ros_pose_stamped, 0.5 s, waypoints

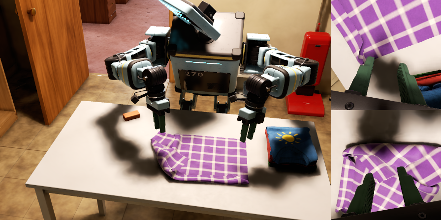R 647 -123 962, 22 12 -97, -76 -60 -25, 36. L 637 209 951, 22 -9 -97, -77 60 -23, 36. Base. Camera 1748 111 1813, -81 -16 -56, -18 98 -1
right_pose: {position: {x: 0.6470, y: -0.1226, z: 0.9619}, orientation: {x: -0.892, y: 0.434, z: -0.073, w: 0.105}}
right_gripper: {position: 0.0357}
left_pose: {position: {x: 0.6375, y: 0.2090, z: 0.9507}, orientation: {x: -0.439, y: 0.890, z: -0.092, w: 0.079}}
left_gripper: {position: 0.0364}
base: {forward: 0.0000, left: 0.0000, turn_left: 0.000}

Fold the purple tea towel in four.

right_pose: {position: {x: 0.5222, y: -0.1637, z: 0.9529}, orientation: {x: -0.918, y: 0.397, z: -0.012, w: 0.022}}
left_pose: {position: {x: 0.5188, y: 0.2044, z: 0.9420}, orientation: {x: -0.388, y: 0.921, z: -0.015, w: 0.013}}
base: {forward: 0.0001, left: -0.0002, turn_left: 0.000}
